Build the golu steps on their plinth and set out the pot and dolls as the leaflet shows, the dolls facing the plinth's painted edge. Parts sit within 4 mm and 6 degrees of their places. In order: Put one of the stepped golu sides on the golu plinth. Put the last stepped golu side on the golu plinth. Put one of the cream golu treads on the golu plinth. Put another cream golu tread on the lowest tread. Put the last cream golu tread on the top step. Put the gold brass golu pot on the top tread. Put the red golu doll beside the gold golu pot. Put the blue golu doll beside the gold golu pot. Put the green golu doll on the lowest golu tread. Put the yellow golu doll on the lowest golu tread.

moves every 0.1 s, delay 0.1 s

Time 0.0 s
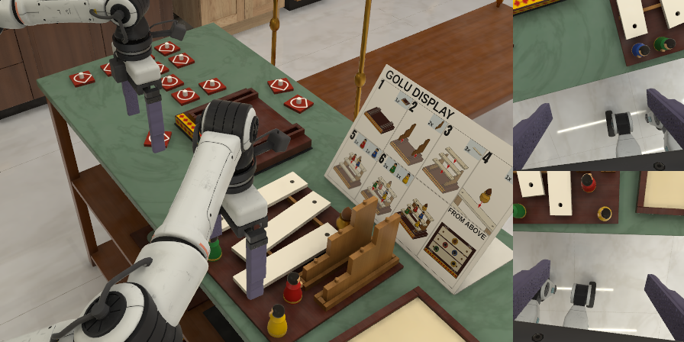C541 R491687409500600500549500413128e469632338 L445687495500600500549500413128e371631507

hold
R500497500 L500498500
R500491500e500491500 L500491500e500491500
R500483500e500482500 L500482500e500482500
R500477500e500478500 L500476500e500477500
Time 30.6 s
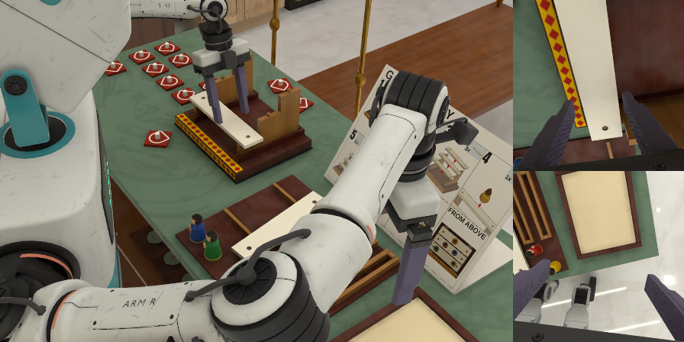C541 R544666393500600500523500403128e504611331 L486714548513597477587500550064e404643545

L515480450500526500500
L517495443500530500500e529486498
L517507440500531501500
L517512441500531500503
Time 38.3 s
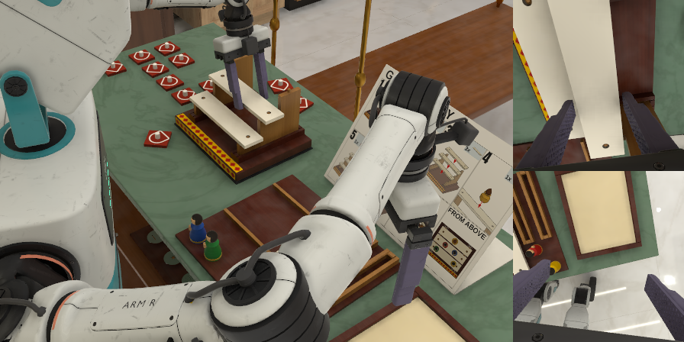C541 R544666393500600500523500403128e504612331 L496717563515597479581500558064e420640544

hold
L501484496500502500500
L501470488501505500500
L503474468502512501500
L504488449503520502500
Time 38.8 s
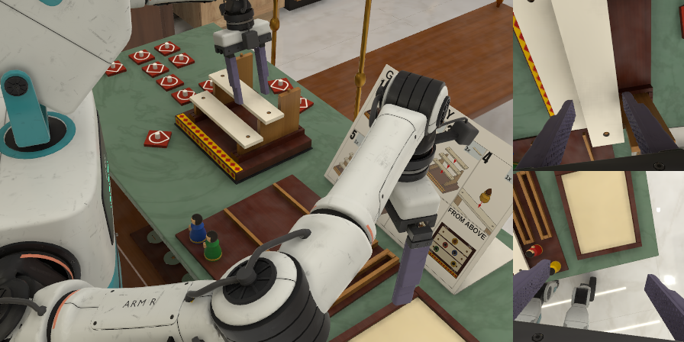C541 R544666393500600500523500403128e504612331 L497708556513597479586499551064e418638544

L505499440504524502500e505491498
L504506439504525502500
L505510440503524501500
L505512440503524501500
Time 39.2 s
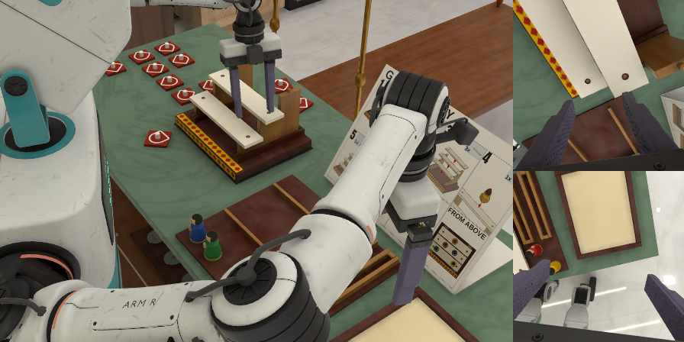C541 R544666393500600500523500403128e504611331 L499709533504598482598499521064e423635543

L505513440503524501500
L506513440503524500503e531493490
L506513440503524499500e534492487
L506512440503524499500e536493484
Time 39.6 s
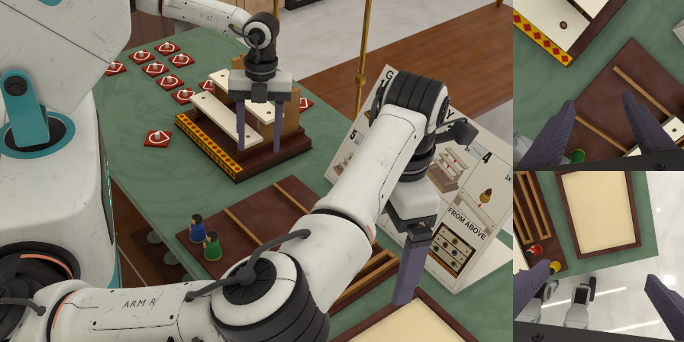C541 R544666393500600500523500403128e504611331 L502715504498599489598500480065e436632539

L506513441503524499500e540497480
L506513441503524498500e541497476
L506512440503524497500
L507512441503524497500
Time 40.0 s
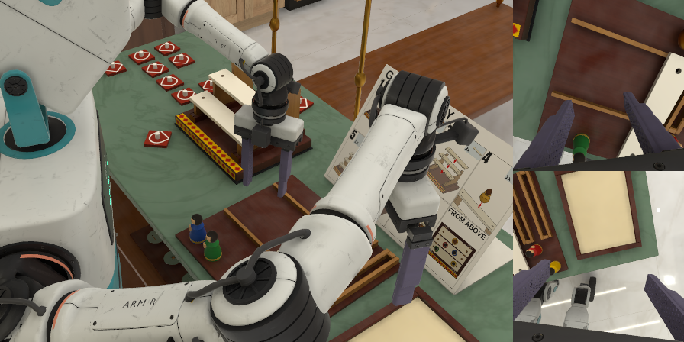C541 R544666393500600500523500403128e504611331 L505720481497600495587500450067e454630529

L507511444502523497500
L506510450502520498500
L505508460501516498500e525501471
L504506472500511498500
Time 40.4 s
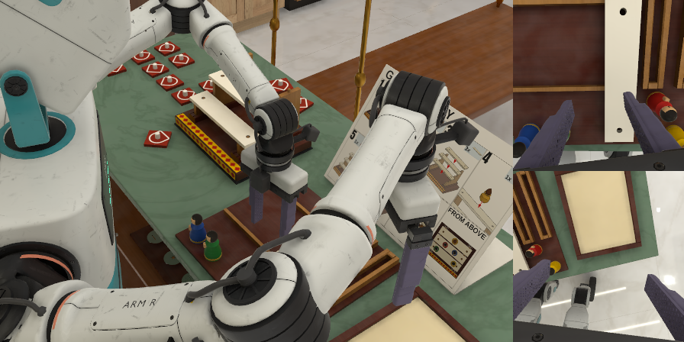C541 R544666393500600500523500403128e504611331 L508725456499600500564501423067e469632514

L502503486500506499500
hold
L500500500
hold
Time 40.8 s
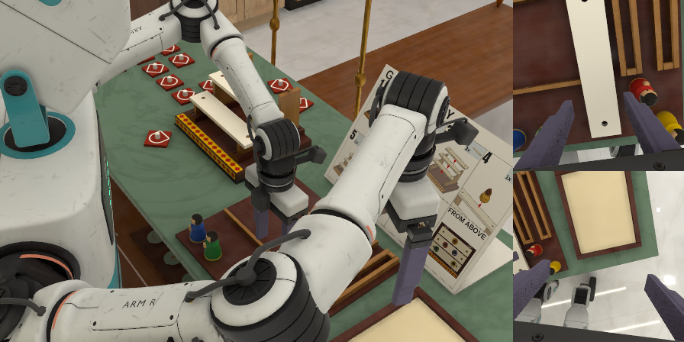C541 R544666393500600500523500403128e504611331 L509726453500600500560500420067e471632512

L500503500
L501516500
L502530500
L501534500
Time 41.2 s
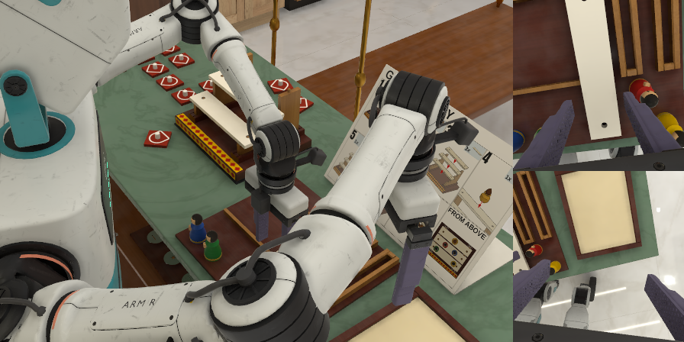C541 R544666393500600500523500403128e504611331 L509731453500600500560500420067e472636511

L501529499
L500517499
hold
hold
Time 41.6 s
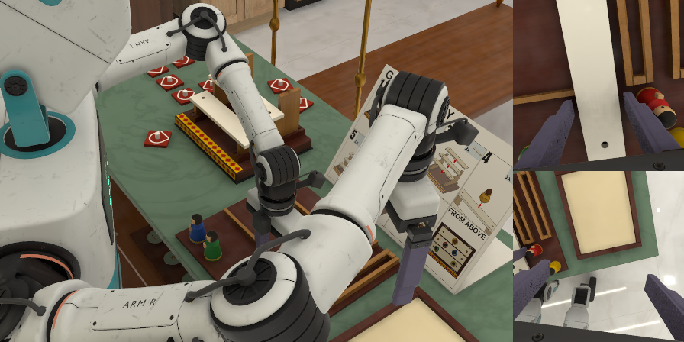C541 R544666393500600500523500403128e504611331 L509741452500600500560500420067e474640510

L500500501500500499460
L501500500500500500460
L500500500500500500460
L500500500
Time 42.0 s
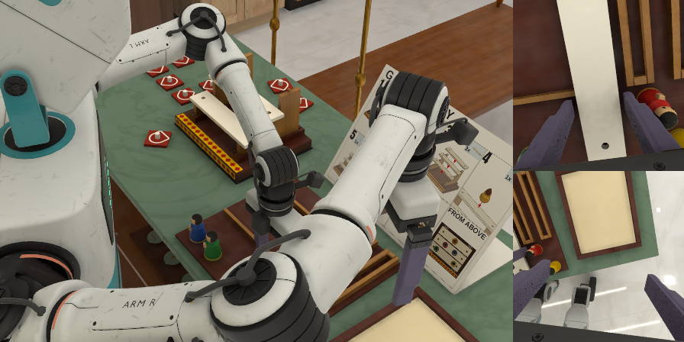C541 R544666393500600500523500403128e504611331 L509741452500600500560500420067e474640510

L500500500500500500460
L500500500500500500490
L500500500500500500490
L500500500500500500490
hold
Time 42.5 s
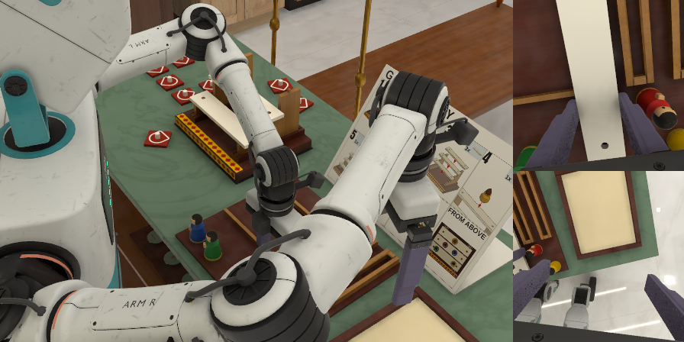C541 R544666393500600500523500403128e504611331 L509741452500600500560500420053e474640510

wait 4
L500480501
L500459503500499500500e492475507
L500445509500496500500e486468512
L500442517500493500500e481470516
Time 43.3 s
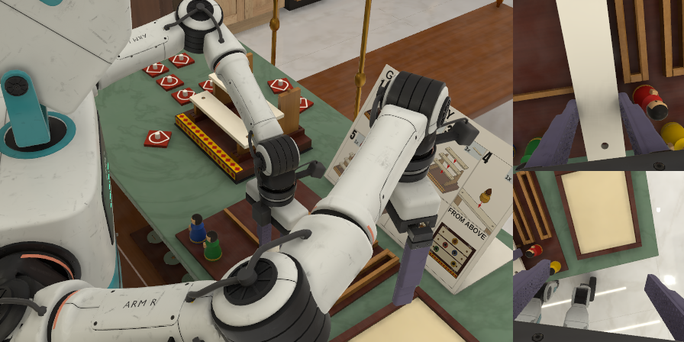C541 R544667393500600500523500403128e504612331 L509727454501600500562500422053e470632513

L500445529500489500500e475474522
L499452540500485501500e470478525
L500464550500481501500
L501474557500478501500
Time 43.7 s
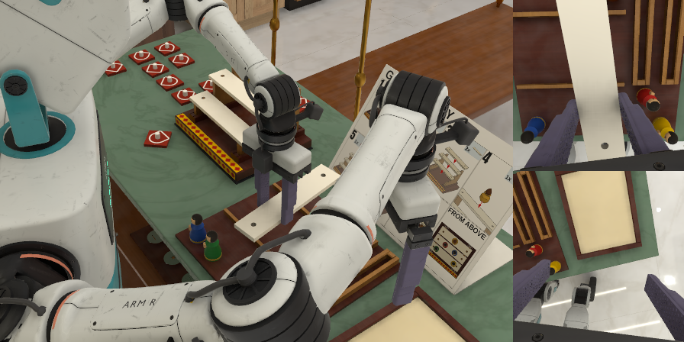C541 R544667393500600500523500403128e504611331 L509706471501600499578499437053e457623524

L500483562501476501500
L500490564501475500500
L500493565501475500500e470503519
L500493565501475500500e473503515
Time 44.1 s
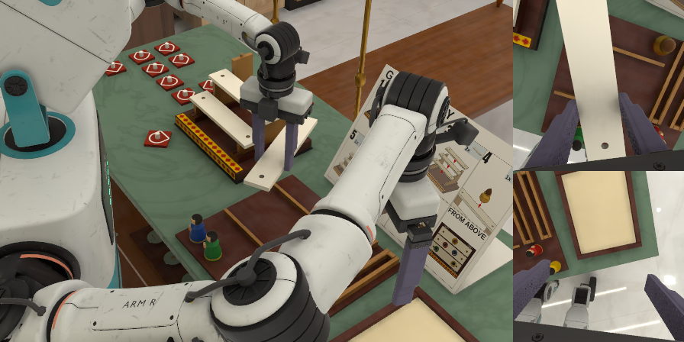C541 R544666393500600501523500403128e504611331 L509700498500600499595500469053e443624534

L500493564501475500500e477504512
L500493564501476500500e480505510
L501493564501476500500e486504507
L501493565501475500500e491503504
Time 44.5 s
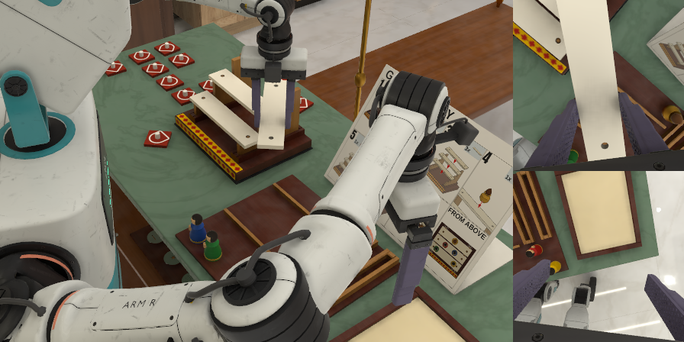C541 R544666393500600501523500403128e504611331 L508697526500600499600500506053e434626538

L500493565501475500500e496502502
L501493564501476500500
L500494560501477500500
L501494555502479500500
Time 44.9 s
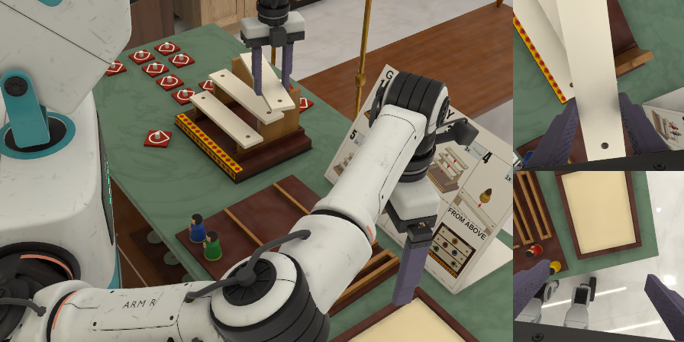C541 R544666393500600500523500403128e504612331 L508695551500600498592501538053e434628539

L501495543502483500500
L501496530502488500500
L502498516501494500500
hold
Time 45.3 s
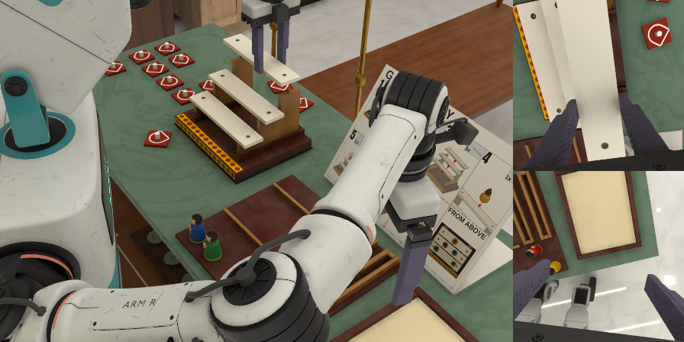C541 R544666393500600500523500403128e504612331 L507693567500600499581500558053e439628537

hold
hold
L504513503
L508525505
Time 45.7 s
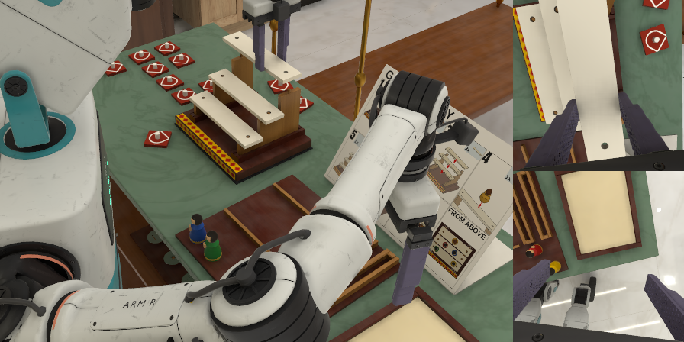C541 R544666393500600500523500403128e504612331 L508695568500600499581500559053e440629537

L507525504
L504518502501500500500
L502513501
L501511500
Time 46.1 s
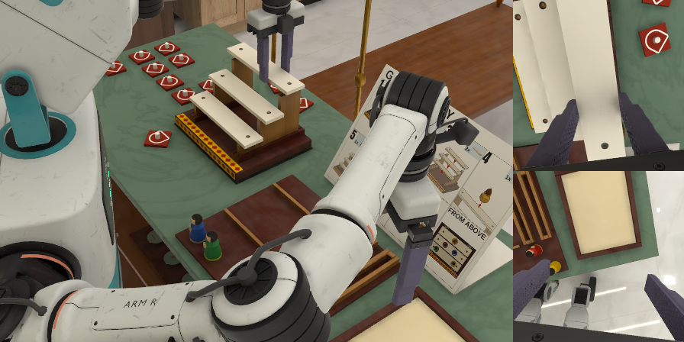C541 R544666393500600500523500403128e504612331 L510704569500600500581500559053e443633536

L500506500
L499502500
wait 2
L499502500500500500511
hold
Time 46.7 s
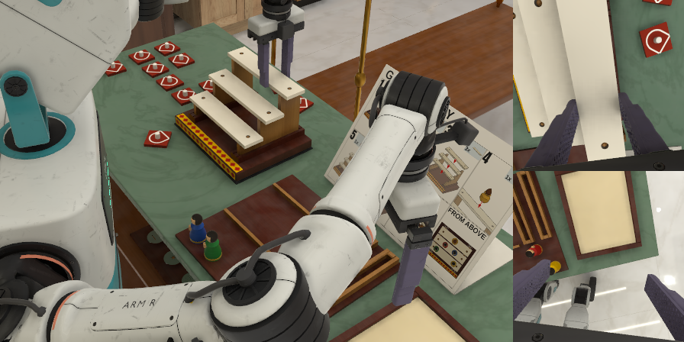C541 R544666393500600500523500403128e504612331 L511705569500600500581500559053e443634536

hold
hold
hold
hold
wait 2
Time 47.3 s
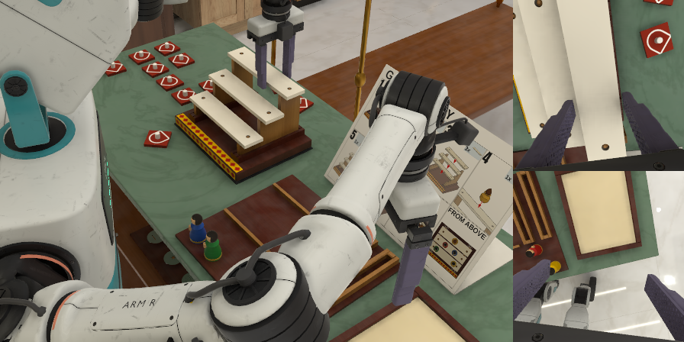C541 R544666393500600500523500403128e504612331 L510705569500600500581500559064e443634536

L502482498500499500500
L504467493500496500500
L511469475500487500500e502481494
L518482457500478500497
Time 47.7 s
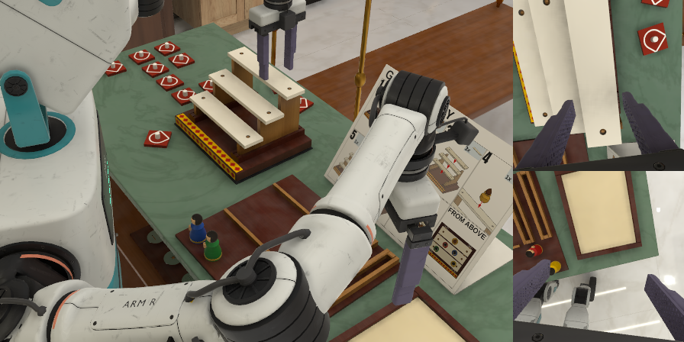C541 R544666393500600500523500403128e504612331 L513696565500600500575500566064e443629535

L522497447500473500500
L523510444499471500500
L523518445499471500500
L523521446499471500495
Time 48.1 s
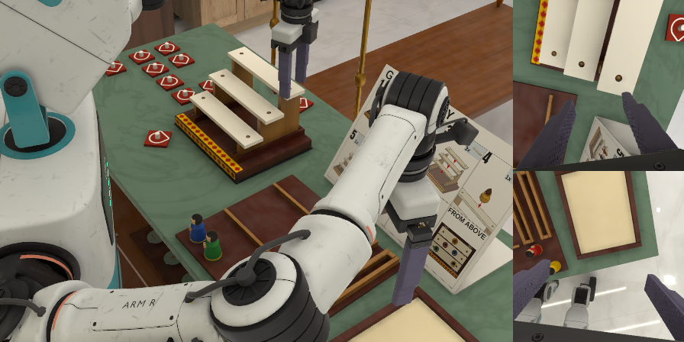C541 R544666393500600500523500403128e504612331 L524699538500600501537500593058e448626531

L523521446499471500500
L523522446499471500500e524500481
L523522446500471499500
L522522446500471499497
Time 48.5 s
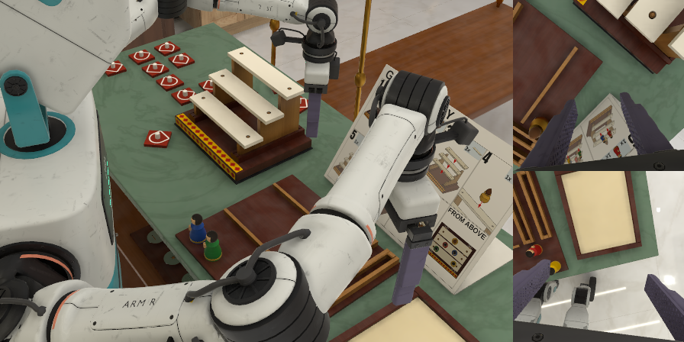C541 R544666393500600500523500403128e504611331 L533708518500600500500500600058e459627523

L522522447500472499500
L523521447499472500500
L522520449499473500500
L520519453500475499500
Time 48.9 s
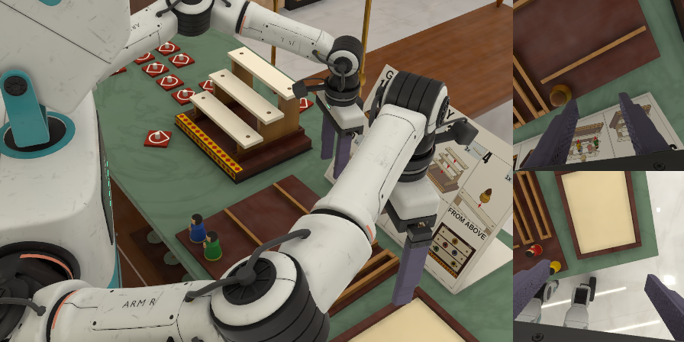C541 R544667393500600500523500403128e504611331 L544718492499600500455500589055e472631510

L516515463500480499500
L511511474500486500500
L506505487500493499500
L502502496500498499500
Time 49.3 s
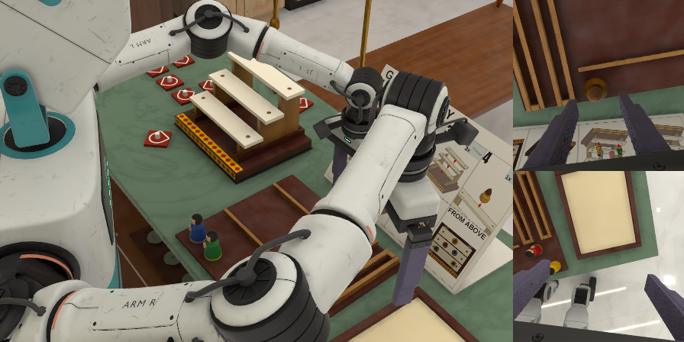C541 R544667393500600500523500403128e504611331 L548722483500600500440500580055e478635501

hold
hold
L500512500
L500524500
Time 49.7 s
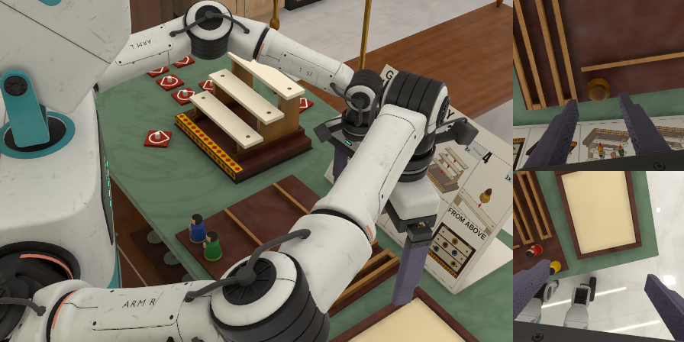C541 R544666393500600500523500403128e504611331 L548725483500600500440500580055e478636501

L500532501
L501532501
L500529500500500500500
L500523500
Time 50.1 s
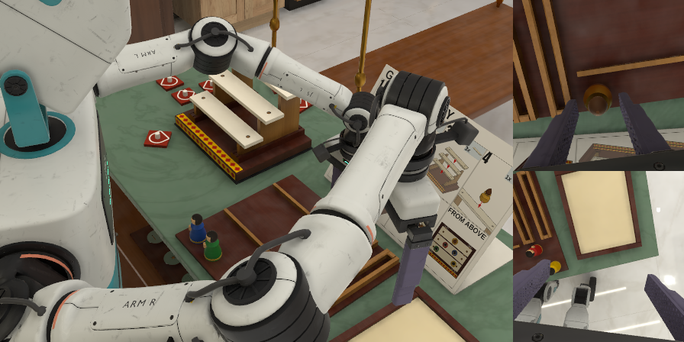C541 R544666393500600500523500403128e504611331 L548738483500600500440500580055e480644499

L500513500
hold
hold
L500500500500500500460
L500500500500500500460
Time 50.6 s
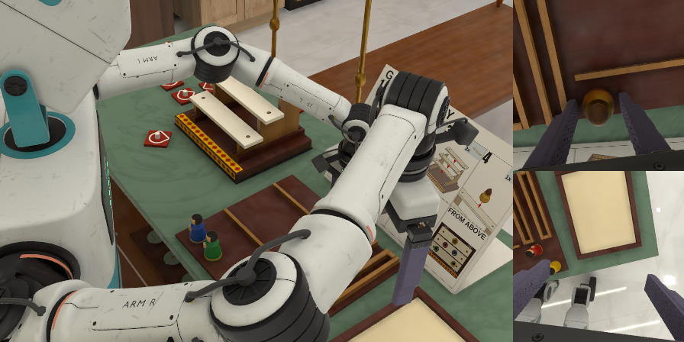C541 R544666393500600500523500403128e504611331 L548740483500600500439500580055e480646499

L500500500500500500460
L500500500
hold
L500500500500500500490
Re500500500 L500500500500500500490e501497498
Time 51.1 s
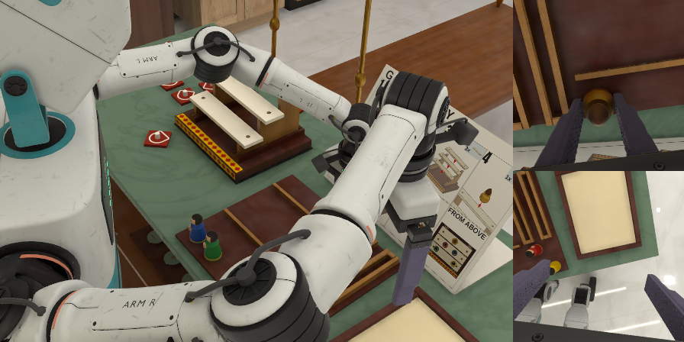C541 R544666393500600500523500403128e504611331 L548740483500600500439500580041e480646499

L500500500500500500490
hold
hold
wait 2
L500482500
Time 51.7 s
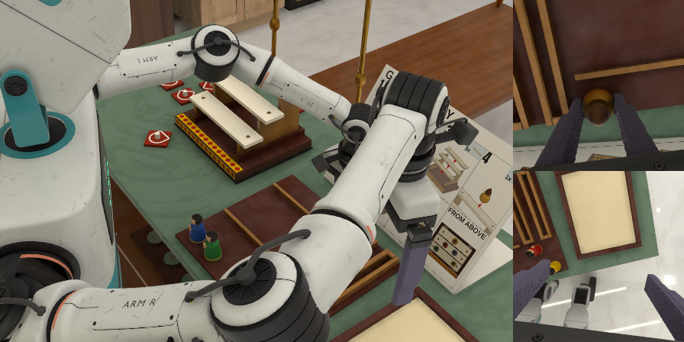C541 R544666393500600500523500403128e504611331 L548740483500600500439500580041e480645498

L499462501
L498446504
L496441508
L493440515
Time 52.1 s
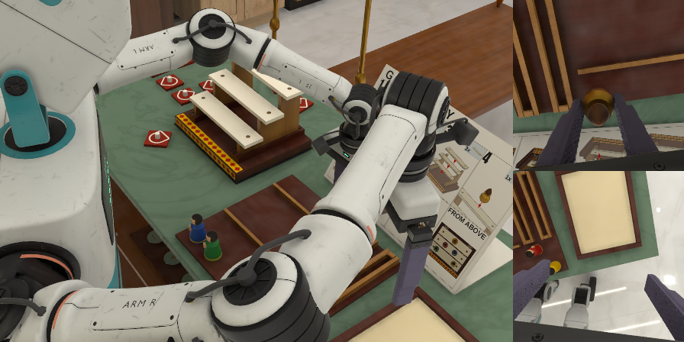C541 R544666393500600500523500403128e504611331 L548723484501600500440500580041e477633503

L489444523
L485452534
L481461542
L478473549e474486527
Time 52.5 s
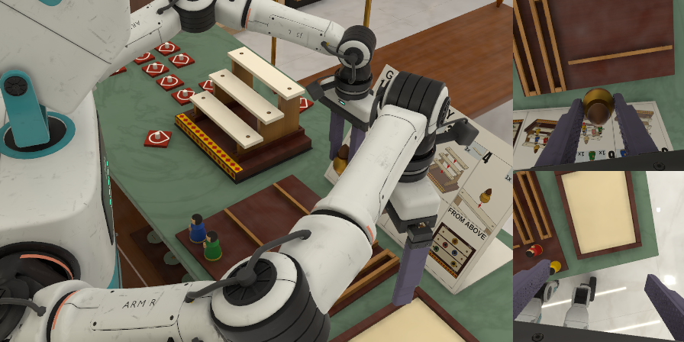C541 R544666393500600501523501403128e504611331 L542700496501600500439501580041e467622512

L476483554500501501500e473490526
L474491556e473497527
L474496557e472507529
L474498557e473511527
